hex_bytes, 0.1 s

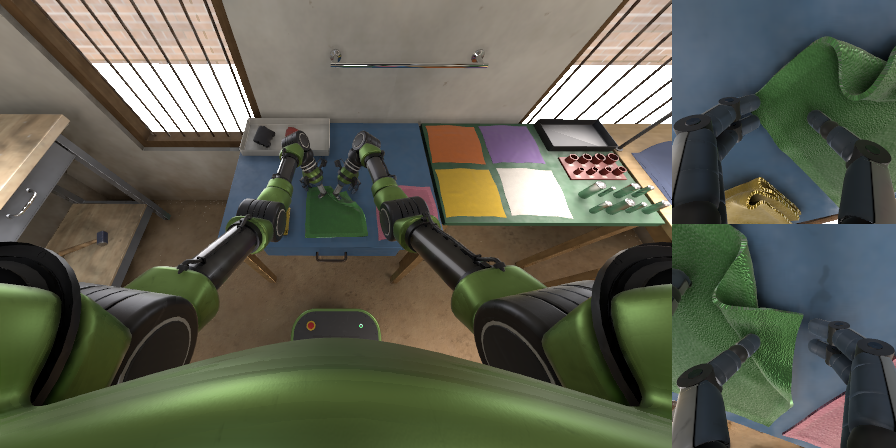R 41 789 542, -4 100 -3, 79 5 62, 48, tips 0 -33 145, 12 32 147, -12 32 147. L -93 795 557, -4 100 3, 76 5 -64, 48, tips 0 33 145, 12 -32 147, -12 -32 146. Base. Head 0 63. Camera 1575, 0 89 45, 100 0 0

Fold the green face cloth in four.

8008008008008008009CA8008008008008008008008008008008008008008008009DB800800800800800800800800800800800800800800
